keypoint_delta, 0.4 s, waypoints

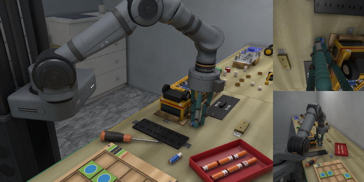R 220 445 687, -1 100 0, -99 -1 -11, 23. Base. Camera 461, 0 42 91, 100 0 0

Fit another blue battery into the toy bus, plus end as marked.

R505406520473500489518500499
